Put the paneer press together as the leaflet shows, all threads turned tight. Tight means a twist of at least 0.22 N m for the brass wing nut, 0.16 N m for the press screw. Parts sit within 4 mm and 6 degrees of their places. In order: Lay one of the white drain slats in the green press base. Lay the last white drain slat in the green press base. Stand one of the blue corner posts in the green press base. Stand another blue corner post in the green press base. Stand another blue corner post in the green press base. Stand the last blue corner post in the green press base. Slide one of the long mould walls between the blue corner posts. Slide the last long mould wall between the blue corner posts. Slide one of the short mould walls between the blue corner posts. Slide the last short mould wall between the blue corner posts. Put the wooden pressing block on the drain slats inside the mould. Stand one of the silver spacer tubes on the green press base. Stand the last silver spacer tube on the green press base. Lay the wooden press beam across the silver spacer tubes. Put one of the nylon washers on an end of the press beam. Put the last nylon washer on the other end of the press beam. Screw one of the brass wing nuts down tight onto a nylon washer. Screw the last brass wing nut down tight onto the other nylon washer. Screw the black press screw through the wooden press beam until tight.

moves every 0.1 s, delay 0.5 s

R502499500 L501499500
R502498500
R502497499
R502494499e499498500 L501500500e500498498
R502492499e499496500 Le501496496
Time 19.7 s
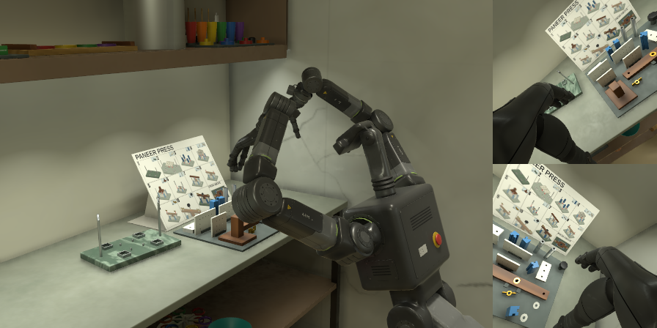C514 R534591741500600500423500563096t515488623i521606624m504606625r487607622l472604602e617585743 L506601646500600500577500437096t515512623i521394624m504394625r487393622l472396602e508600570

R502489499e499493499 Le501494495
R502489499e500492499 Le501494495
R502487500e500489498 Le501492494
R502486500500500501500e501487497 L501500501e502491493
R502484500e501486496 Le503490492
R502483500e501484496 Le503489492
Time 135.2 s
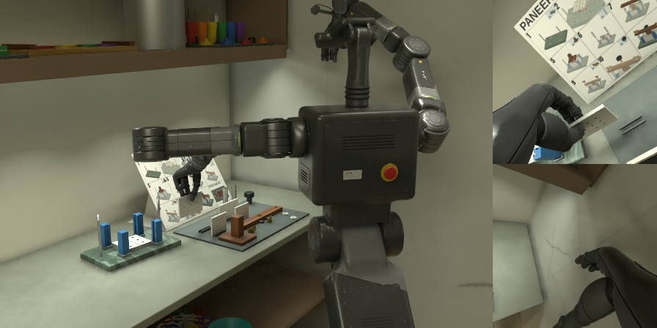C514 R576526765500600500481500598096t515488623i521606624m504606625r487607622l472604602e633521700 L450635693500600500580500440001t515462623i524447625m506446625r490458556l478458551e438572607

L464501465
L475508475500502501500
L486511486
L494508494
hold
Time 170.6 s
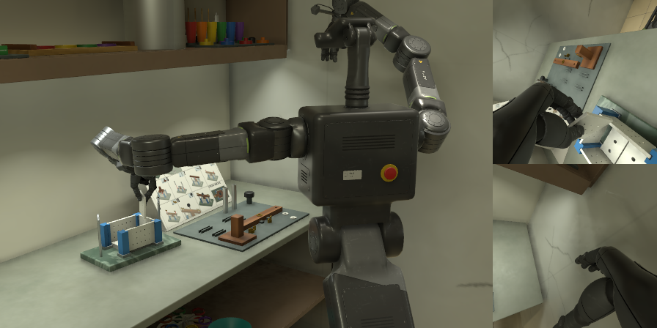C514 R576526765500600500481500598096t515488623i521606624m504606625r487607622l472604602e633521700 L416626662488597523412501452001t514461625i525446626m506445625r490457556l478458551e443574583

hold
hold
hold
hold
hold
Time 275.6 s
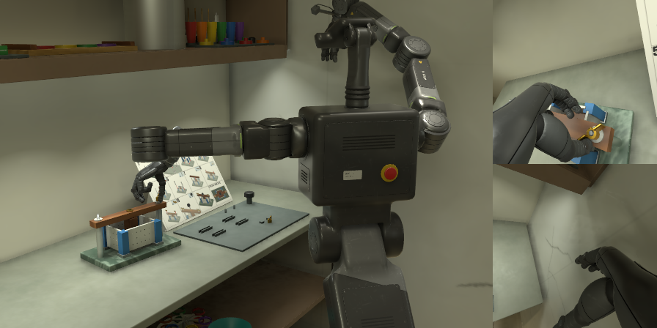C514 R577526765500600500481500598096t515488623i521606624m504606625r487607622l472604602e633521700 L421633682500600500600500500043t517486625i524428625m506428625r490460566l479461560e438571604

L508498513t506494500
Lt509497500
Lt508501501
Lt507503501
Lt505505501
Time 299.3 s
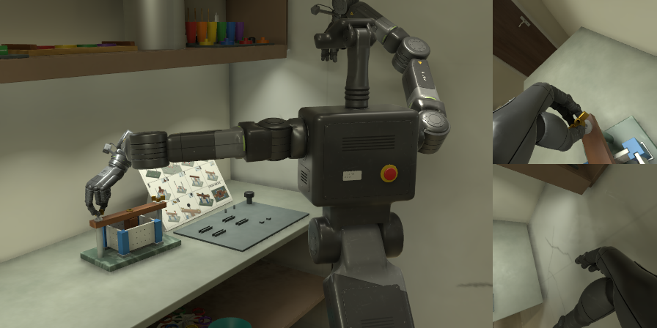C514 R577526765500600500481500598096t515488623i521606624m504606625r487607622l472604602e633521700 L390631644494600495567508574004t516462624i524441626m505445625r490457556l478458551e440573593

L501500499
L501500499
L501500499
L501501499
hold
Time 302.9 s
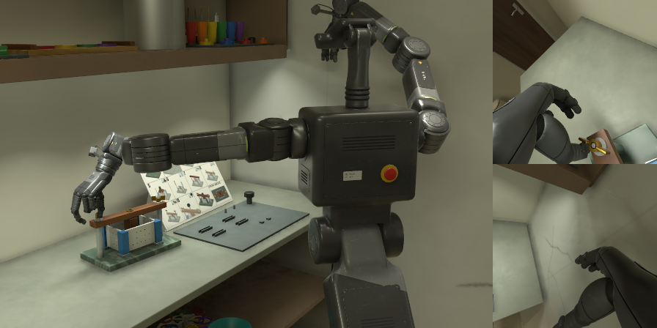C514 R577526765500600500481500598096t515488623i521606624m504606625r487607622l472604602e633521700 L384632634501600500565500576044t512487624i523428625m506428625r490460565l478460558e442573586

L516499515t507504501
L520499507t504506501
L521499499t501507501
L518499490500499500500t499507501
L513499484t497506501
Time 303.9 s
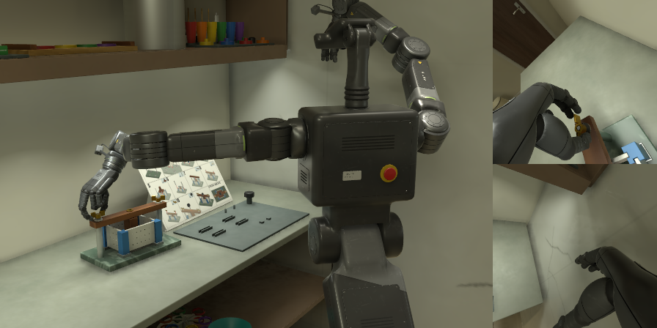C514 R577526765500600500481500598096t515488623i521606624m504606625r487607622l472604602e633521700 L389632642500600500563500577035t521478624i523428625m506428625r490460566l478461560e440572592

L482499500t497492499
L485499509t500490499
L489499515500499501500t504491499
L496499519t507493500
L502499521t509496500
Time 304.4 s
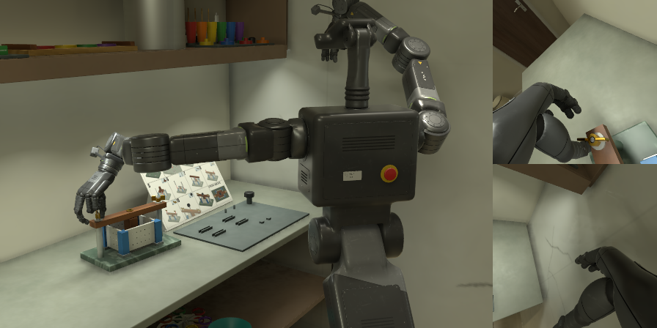C514 R577526765500600500481500598096t515488623i521606624m504606625r487607622l472604602e632522700 L386633635500600500563500578044t514486625i523428625m506428625r490460566l478461560e442573587

L509499519500499500500t510500501
L515499516t509505502
L519499507t506508502
L521499499t502509501
L517499490t499509501
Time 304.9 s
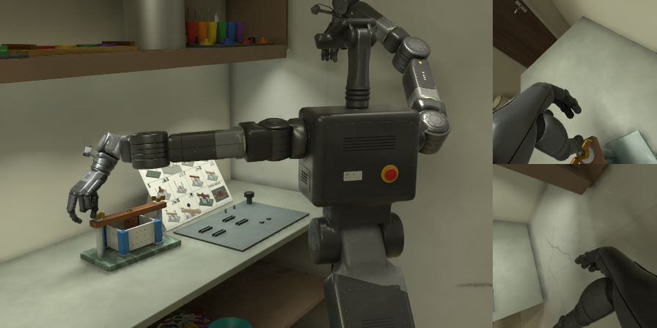C514 R576526765500600500481500598096t515488623i521606624m504606625r487607622l472604602e632521700 L381633638500600500562500579030t509473623i523428625m506428625r490460566l478461560e440573593

L512499484500499500500t497507501
L504499481t495505500
L498499481500499500500t494503500
L491499484t493500500
L486499489t494497500
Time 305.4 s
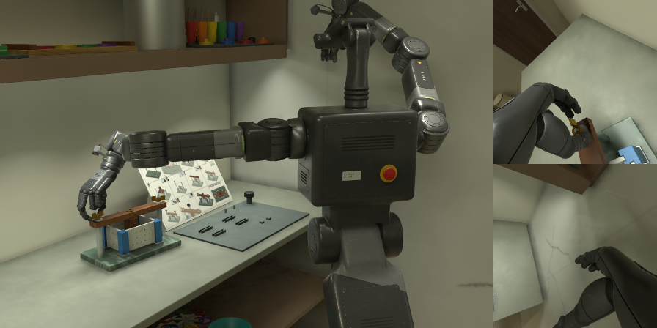C514 R577526766500600500481500598096t515488623i521606624m504606625r487607622l472604602e633521700 L388633643500600500561500579033t521476624i523428625m506428625r490460566l478461560e440573594

L483499495500499500500t495494499
L482499502t497492499
L484499509t500490499
L488498514t505491499
L493499513t508493500
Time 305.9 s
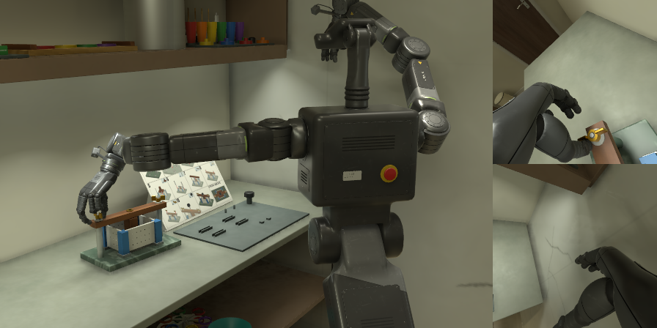C514 R577526765500600500481500598096t515488623i521606624m504606625r487607622l472604602e633521700 L388633635500600500560500580043t516486625i523428625m506428625r490460566l478461560e442573588

Lt510496500
Lt509500501
Lt507503501
Lt505504501
L503498506t504505501
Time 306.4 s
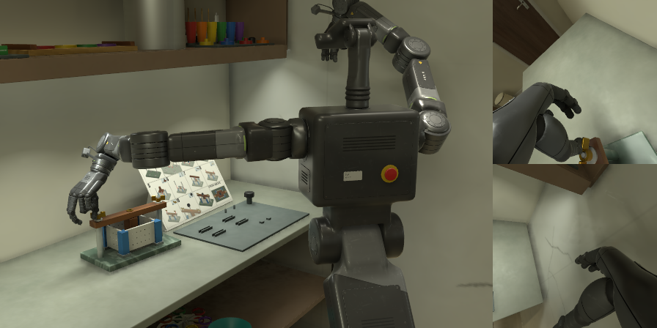C514 R577526765500600500481500598096t515488623i521606624m504606625r487607622l472604602e632521700 L381633636501600500560500580033t508476623i523428625m506428625r490460566l478461560e440572592

L505498512500499501500t503506501
L509499516t501506501
L514499514t500507501
L518499508t499507501
L520499500500499500500t498506500
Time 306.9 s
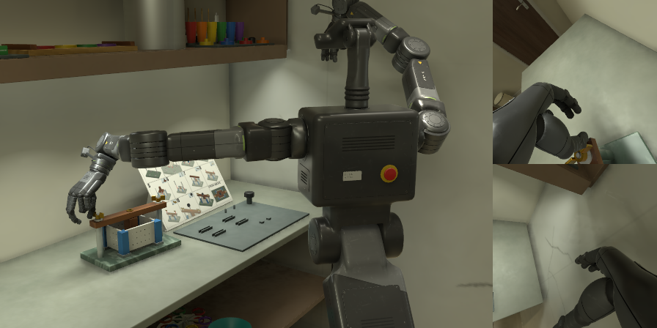C514 R577526765500600500481500598096t515488623i521606624m504606625r487607622l472604602e632521700 L380633638500600500560500580031t517474624i523428625m506428625r490460566l478461560e440572594

L518499492t497504500
L514498486t496502500
Re498499500 L507498482t495502500e504505483
L500499481t495501500
L494499483500499499500t494499499
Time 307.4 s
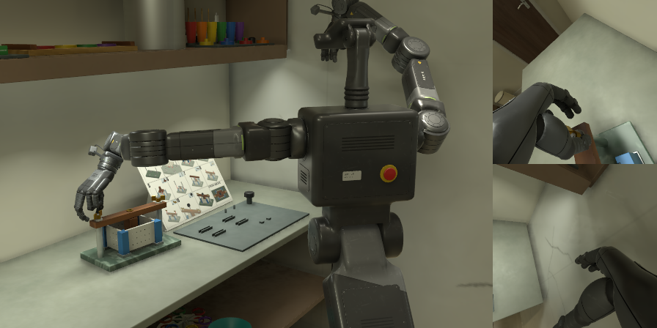C514 R576526765500600500481500598096t515488623i521606624m504606625r487607622l472604602e633521700 L385633643500600500559500581037t519480625i523428625m506428625r490460566l478461560e439572596

L488499486t495496499
L484499492t496494499
L482499499t498492499
L484499506500499501500t501491499
L488499513t504491500
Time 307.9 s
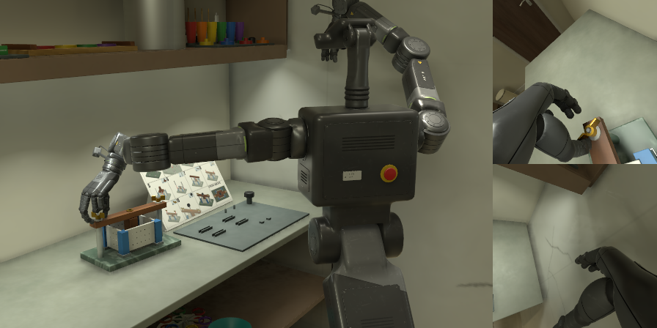C514 R577526765500600500481500598096t515488623i521606624m504606625r487607622l472604602e633521700 L389633637500600500558500581042t517484625i523428625m506428625r490460566l479461560e441573589

L494499518t507493500
L501499520t508496501
L508500520t509500501
L515500516500499500500t507504501
L519499509t505507501
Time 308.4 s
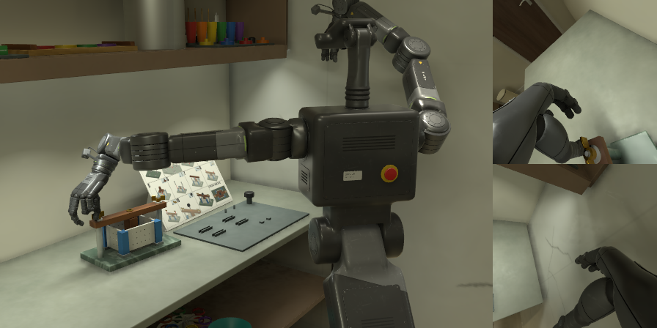C514 R577526765500600500481500598096t515488623i521606624m504606625r487607622l472604602e632521700 L382633635501600500557500582037t508480623i523428625m506428625r490460566l478461560e441573591

L520499501t502508501
L518499492t499508501
L513499486500499500500t497507501
L507498486t495506500
L503498491t494504500
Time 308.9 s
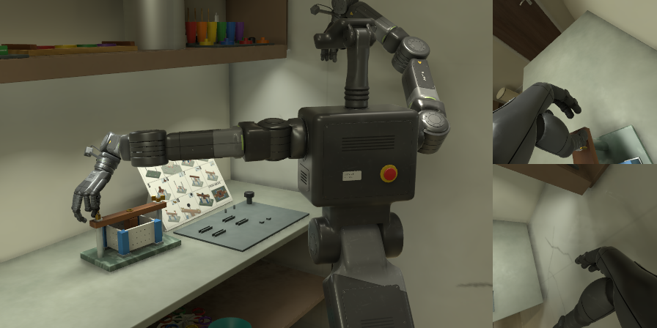C514 R576526765500600500481500598096t515488623i521606624m504606625r487607622l472604602e632521700 L384634642500600500556500583029t518471624i523428625m506428625r490460566l478461560e439572597

Lt493501500
L502499499t494498500
Lt495496500
Lt496495499
Lt496495499
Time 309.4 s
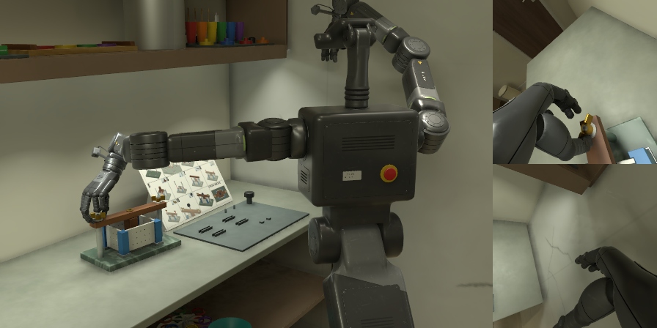C514 R577526765500600500481500598096t515488623i521606624m504606625r487607622l472604602e633521700 L390634639500600500555500583040t520483625i523428625m506428625r490460566l478461560e440573592

Lt497495499
hold
Lt498495499
L501498500t500498500i500504500m500504500
L500498501t501499500i500510500m500510500
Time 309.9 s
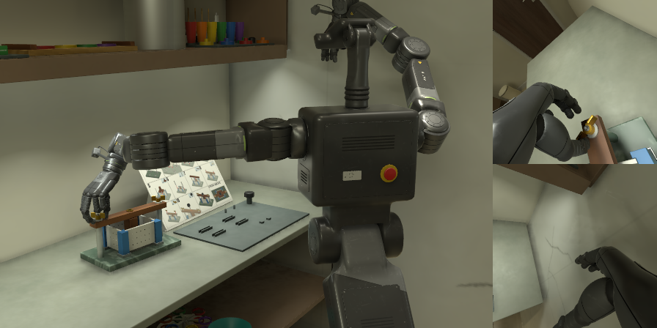C514 R577526765500600500481500598096t515488623i521606624m504606625r487607622l472604602e633521700 L390634639500600500555500583039t515482625i523428625m506428625r490460566l478461560e441573591

L500498503i500511500m500511500
L500499505t501496500i500499500m500499500
L501499506t501482497i499503499m500503498r500500498l500499498
L501499505t503470492i499509497m500509496r500500497l501500497
L501499505t504465487i498516495m500515494r500500497l501499497
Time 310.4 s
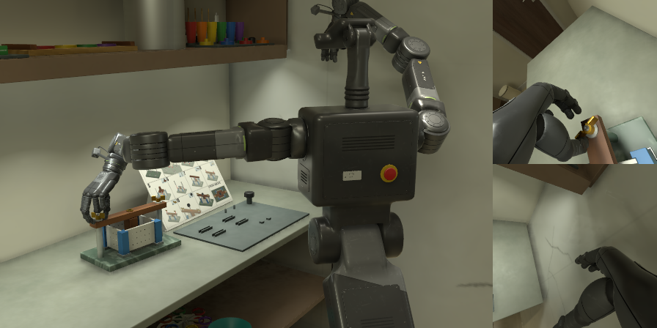C514 R577526765500600500481500598096t515488623i521606624m504606625r487607622l472604602e633521700 L390634639500600500555500583035t514480624i524430625m506430625r490460566l478461560e441573591

L499499504t504471488i499511496r500500497l501499497
L498498503t505473488i498512496m499508497r500500497
L498498503i498514495r500500497l500500498
L498498503t508474488i498516494m500505498r500500497l500500498
L498498503t509472488i498517494m500506498l500500498
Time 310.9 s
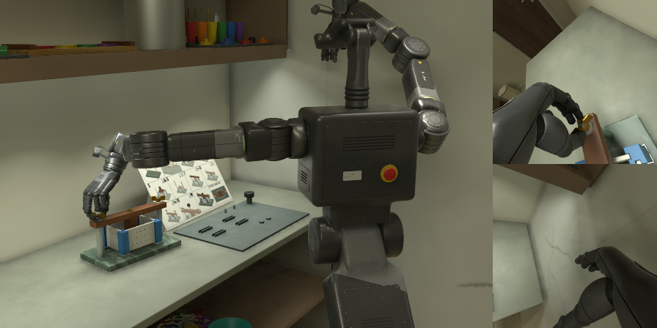C514 R577526765500600500481500598096t515488623i521606624m504606625r487607622l472604602e633521700 L390634642501600500556499583010t514467623i523442623m506442622r490460564l479461558e440572593

L498498503500507501500r500499497l500499498
L498499503500521501500t509472487l500499498
L498499503501534500500t510470486i496518492m500509496e508503471
L499499503501539500500r499499499l500499499
L499499503501541500500
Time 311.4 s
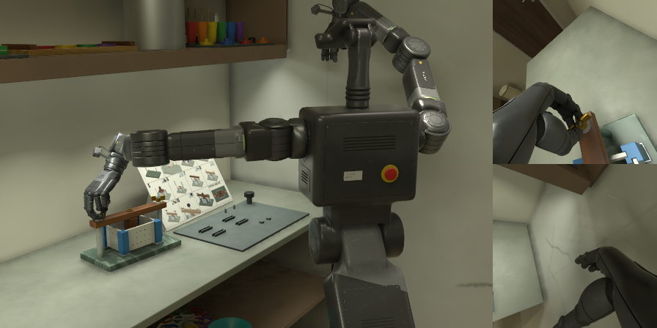C514 R577526765500600500481500598096t515488623i521606624m504606625r487607622l472604602e632521700 L390634642501600500555500583002t511463622i523443624m506449620r490460560l479460554e440572595

L500499504501541500500e513503466
L500499504501541500500t510469485r500499499e515505468
L501499504501541500500e514505469
L501500504500541500500e514502472
L502500504500541500500e513501476
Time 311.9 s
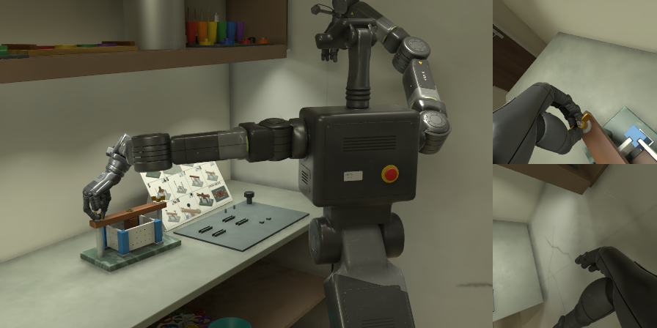C514 R577526765500600500481500598096t515488623i521606624m504606625r487607622l472604602e632521700 L389634642500600500585500553002t512463623i523443625m508450621r490459557l478458551e442573586

L502500503501541500500
L502500503501542500500
L502500504501542500500e506501489
L502500504500541500500t502470486m498503499r500499500e503504495
L502500505500537500500t499470486i498522491m499500501
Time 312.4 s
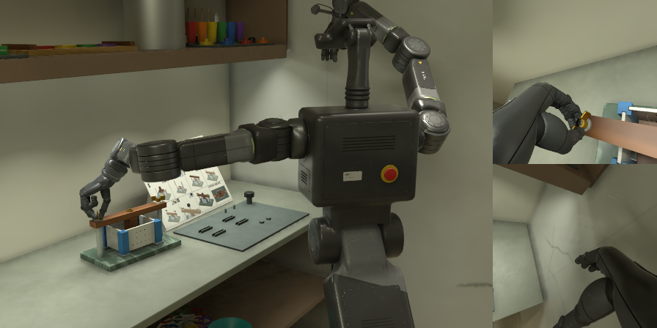C514 R577526765500600500481500598096t515488623i521606624m504606625r487607622l472604602e632521700 L388634642500600499599500490002t515464623i523442625m508451621r490458556l478458551e449574571

L503500504500528500500
L503500504500520499500
L504501504500515499500t498472487m500502498
L504501504500515499500
L504501503500515499500
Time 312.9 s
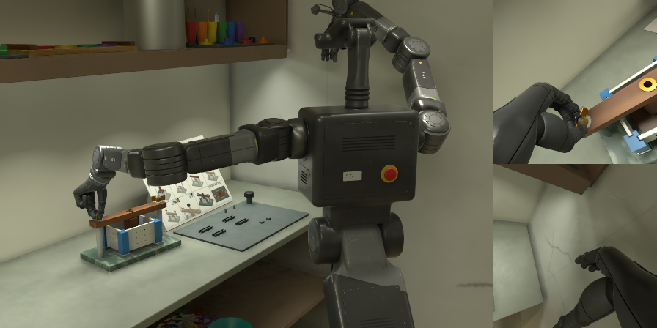C514 R577526765500600500481500598096t515488623i521606624m504606625r487607622l472604602e633521700 L388634641500600500572500431000t521463623i522439626m505456619r490457556l478458551e454575565

L504501503499515499500t497472486m500501500
L503501502499515500500
L503501502499515500500t496471487m500499501
L503501502500515500500
L503500502499515500500
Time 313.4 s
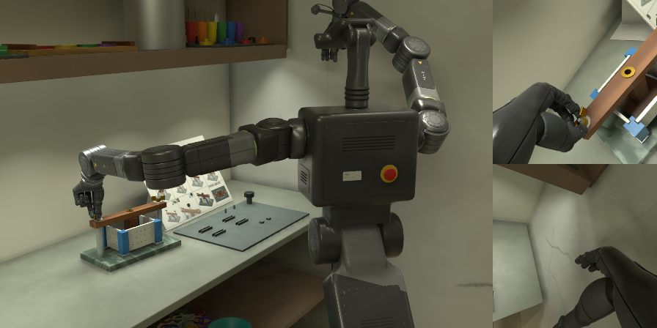C514 R577526765500600500481500598096t515488623i521606624m504606625r487607622l472604602e633521700 L388634642500600500548501413001t520463624i523438626m505456618r490457556l478458551e453577566

L503500502499515500500t495472486
L503500502500515500500m500501499
L503500502500515499500
L503500502499515499500
L502499500500497500500t493472487
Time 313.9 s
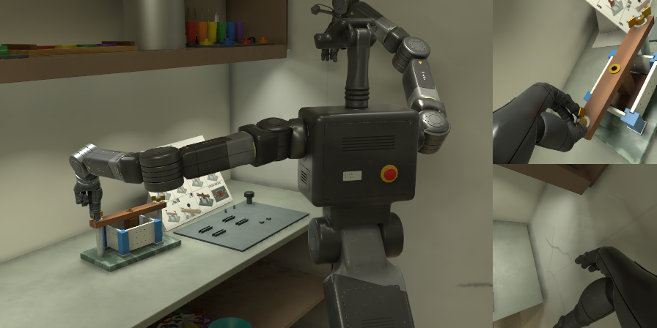C514 R577526765500600500481500598096t515488623i521606624m504606625r487607622l472604602e633521700 L387634642500600501528501404001t519463624i523438626m505456619r490457556l478458551e451579569

L502499500
Lt491472486
hold
hold
L501498501t496483493i498514495
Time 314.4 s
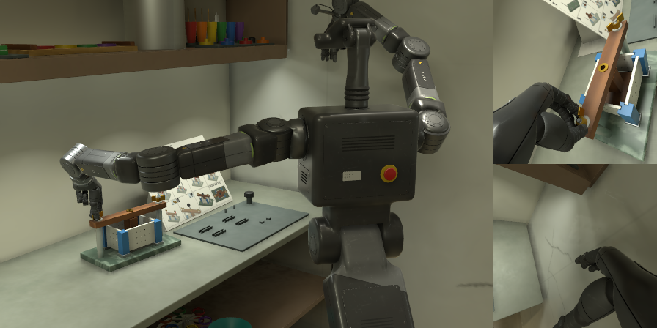C514 R576526765500600500481500598096t515488623i521606624m504606625r487607622l472604602e633521700 L387634643500600500508500400001t521463624i523438626m505457618r490457556l478458551e449580573

L501497501t499497499i500503499
Lt500501500i500499500m500499500
L502496501t499501500i500499500m500498500
Lt499501500i500498500m500497501
L502496500t499501500i500498500m500497501
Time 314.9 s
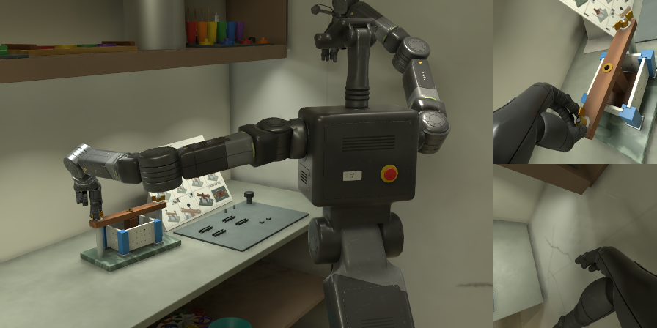C514 R577526765500600500481500598096t515488623i521606624m504606625r487607622l472604602e633521700 L387634643500600501517501401001t520463624i523438626m505457618r490457556l478458551e450580571

Lt497506500i500494499m501488503r500501502l500501502
Lt495510500i500493499m501483505r500503504l501502503
Li501495499m501484505r500503504l501502506
Lt497503500i501500499m500490503r500501505l500500504
Lt499500500i501503500m500494502r500500504l500500503
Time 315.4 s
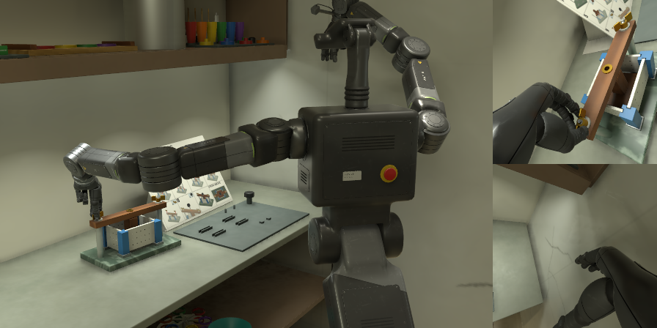C514 R577526765500600500481500598096t515488623i521606624m504606625r487607622l472604602e633521700 L387633643500600501516501401006t521466624i523435627m505454618r490457556l478458551e450580571

L501493501i500503500r500499503l500500502
L502483501r500500502
L509476509500499500500t500506500i500495500m500493500r500500502l500500501
L521475522500498500500t500510500i500490500m500489500
L534480537500497500500
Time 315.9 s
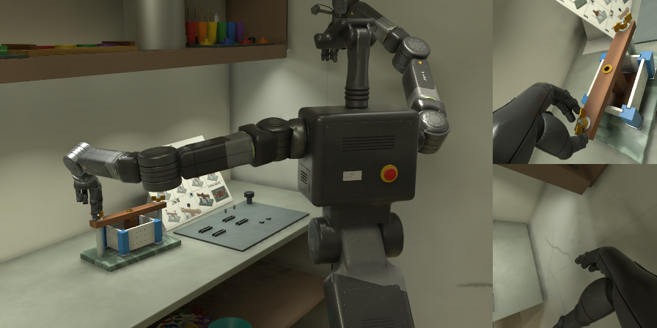C514 R577526765500600500481500598096t515488623i521606624m504606625r487607622l472604602e633521700 L387632643500600501516501401028t515475624i524429625m506435624r490460562l478460557e450580571

L544487548499496500500r500500501l501501501
L549495554499495500500e493493513
L551499557500495500500e491495518
L551502557501495500500e488495525
L551504556501495500500e487493531
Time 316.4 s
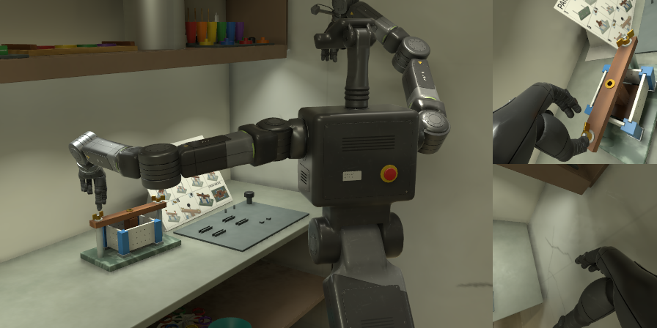C514 R577526765500600500481500598096t515488623i521606624m504606625r487607622l472604602e633521700 L392624648500600501518501402042t515481624i524424625m506424625r490460565l478460559e450578571

L551506555500495500500
L552506556500495500500
L551507556500495500500
L551508555501495499500
L551509555501495499500
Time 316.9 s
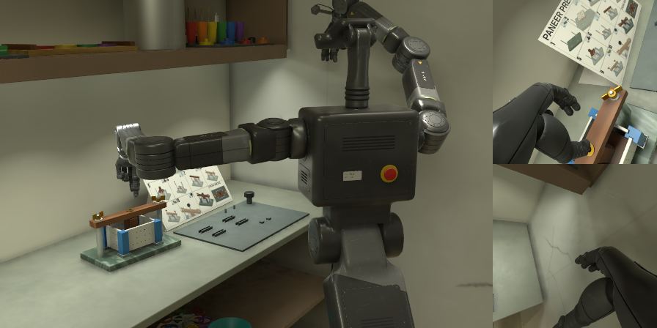C514 R577526765500600500481500598096t515488623i521606624m504606625r487607622l472604602e632521700 L414623676499600500525500403048t515484624i524422625m506422625r490460566l479461560e446574577

L550510554500495500500
L550511554500495500500e503496568
L551511554500495500500e510497570
L550511555501495500500
L550513553501495500500
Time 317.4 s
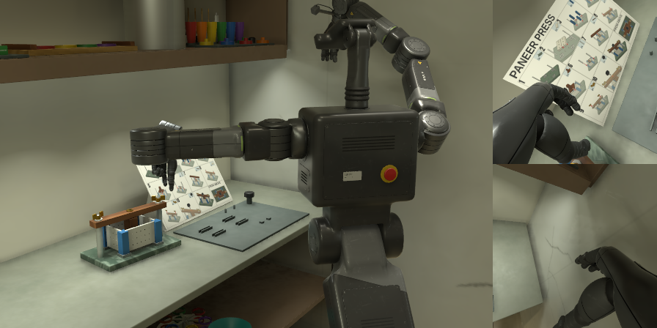C514 R577526765500600500481500598096t515488623i521606624m504606625r487607622l472604602e632521700 L437627704500600500533500406048t515484624i524422625m506422625r490460566l479461560e439572600

L550513553501496500500
L550513553500496500500e535507565
L550514553500495500500e543507565
L551516554500495501500
L550516553501496501500
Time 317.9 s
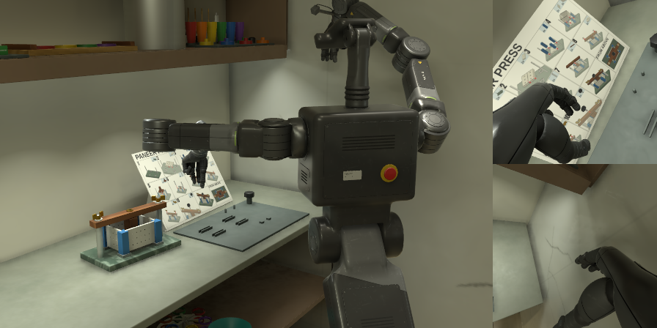C514 R577526766500600500481500598096t515488623i521606624m504606625r487607622l472604602e632521700 L460634732500600500540500409048t515484624i524422625m506422625r490460566l479461560e440571634

L549517553501496500500
L546518549501496500500
L541519543501496500500
L532518533501497500500
L520516522501498500500
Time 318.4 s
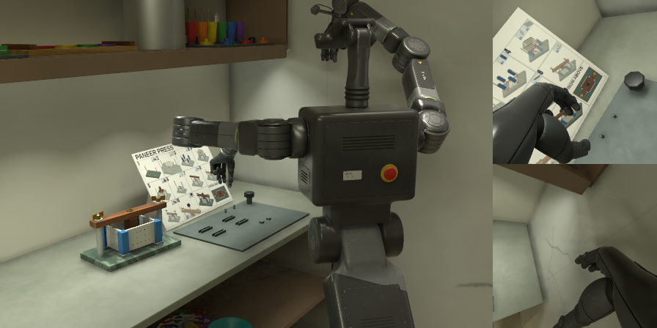C514 R576526766500600500481500598096t515488623i521606624m504606625r487607622l472604602e632521700 L482641760500600499547499412048t515484624i524422625m506422625r490460566l479461560e456575666

L510511512
L503506504
hold
hold
hold
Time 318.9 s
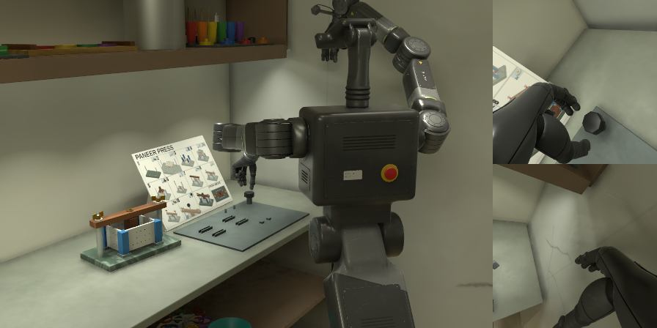C514 R577526766500600500481500598096t515488623i521606624m504606625r487607622l472604602e633521700 L501651782500600499553499415048t515484624i524422625m506422625r490460566l479461560e485584687

hold
hold
hold
hold
L499498498
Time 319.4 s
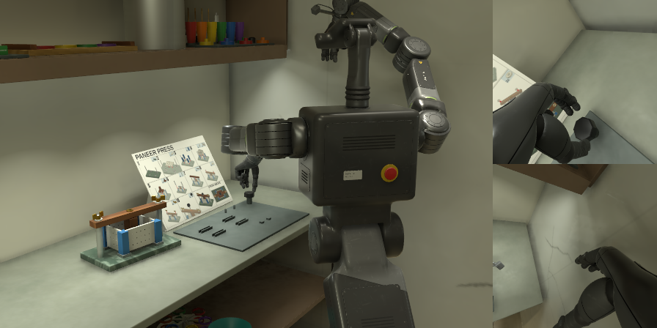C514 R577526765500600500481500598096t515488623i521606624m504606625r487607622l472604602e633521700 L502654785500600500553500415048t515484624i524422625m506422625r490460566l479461560e492586690

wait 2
L501499499
L501500499
L500506498
L499512498e505504501
L499515498
L499513499t500496500i500503500m500503500
L499508498t500490500i500508500m500508500
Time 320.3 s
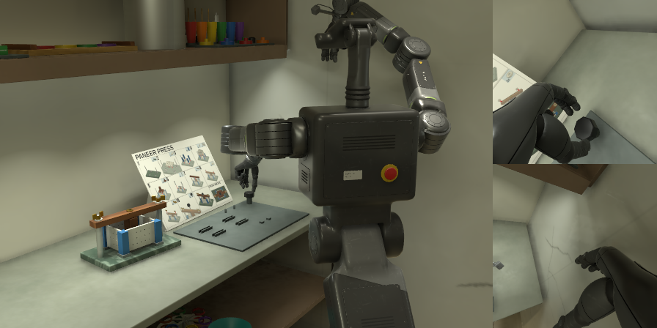C514 R577526766500600500481500598096t515488623i521606624m504606625r487607622l472604602e633521700 L502654785500600500553500415048t515484624i524422625m506422625r490460566l479461560e491586689

L500503499t500487500i500512500m500512500
L500499499t500493500i500509500m500508500
Lt500495499i499500500m500500499r500500499l500500499
Lt501485496i499502498m500503497r500500497l500500498
Lt502476493i499507497m499507496l501500497
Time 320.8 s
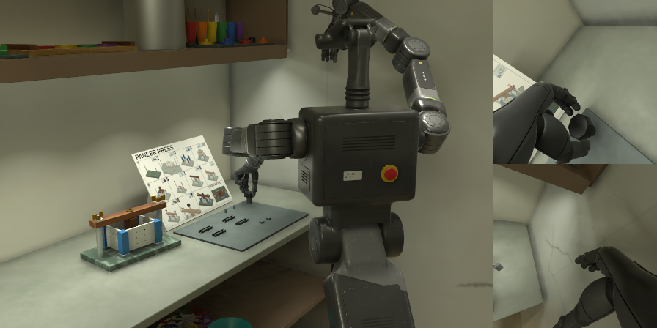C514 R577526766500600500481500598096t515488623i521606624m504606625r487607622l472604602e632521700 L502659784500600500553500415046t515484624i524422625m506422625r490460566l479461560e493588690

L500499499t502478494m499508497r500500497
L500493499t502477494i499511498m500511497r500500497l501499497
L499483499t502478494m500511497r500500497
L498469498r500500497l500500498
L496456496r500500497l500500498
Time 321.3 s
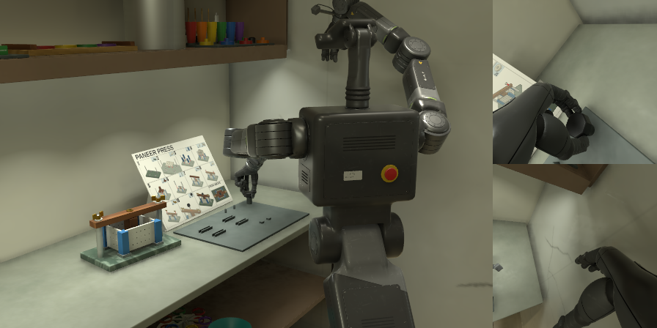C514 R577526765500600500481500598096t515488623i521606624m504606625r487607622l472604602e632521700 L502660784500600500553500415035t515478625i524428625m507428625r490460565l479461559e494589690

L488451485500499500500
L474453469500498500500r500499498l500499498e451470483
L461461455500497500500
L454468448500496500500
L454475446499496500500r499499499l500499499
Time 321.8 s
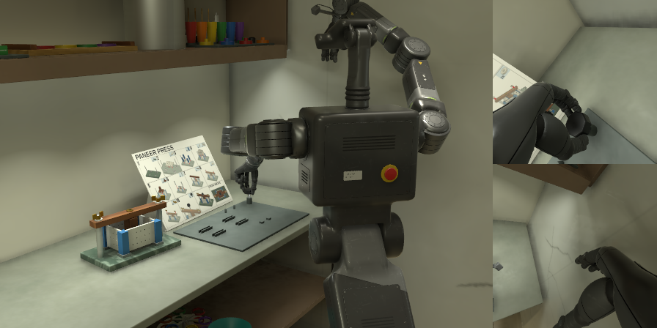C514 R577526766500600500481500598096t515488623i521606624m504606625r487607622l472604602e632521700 L502655784500600500553500415033t515477624i524428625m506428625r490460560l479460555e491586689

L453478445499496500500
L453480445499496500500e453487449
L452482444499496500500r500499499
L453483443499496500500
L453485443499497499500
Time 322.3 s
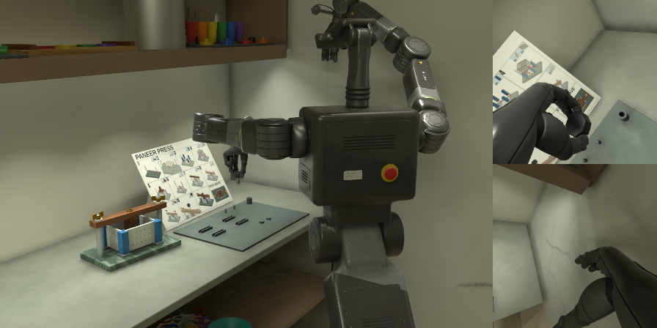C514 R577526765500600500481500598096t515488623i521606624m504606625r487607622l472604602e633521700 L489635769500600501556501417033t515477624i524428625m506428625r491459558l479459552e467574677

L452485444499496499500
L452486444499496500500
L453488444499496500500
L453488444499496500500
L452489443500496500500
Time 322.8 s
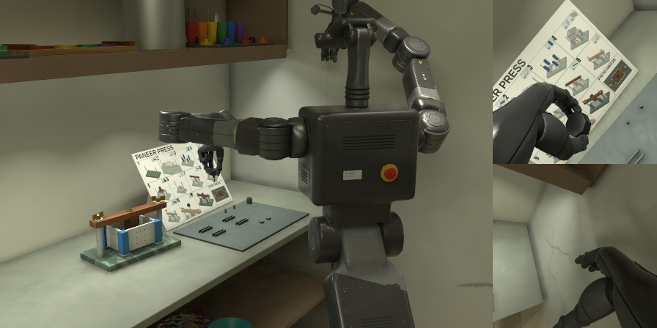C514 R577526765500600500481500598096t515488623i521606624m504606625r487607622l472604602e633521700 L468625741500600501561501421033t515477624i524428625m506428625r490458556l478459551e446569651

L453490444500497500500
L453492444500496500500
L453494444499496500500e509509441
Re496502500 L453496444499496500500e512512445
L452498444500496500500e516512448
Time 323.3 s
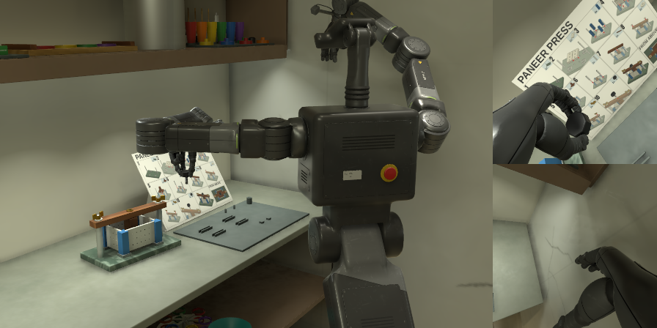C514 R576526765500600500481500598096t515488623i521606624m504606625r487607622l472604602e633521700 L445619713500600500567500425033t515477624i524428625m506428625r490458556l478459551e438569618

L456503449500497500500e516509457
L462510456499497501500
L474516469499498501500
L487520484
L497518495
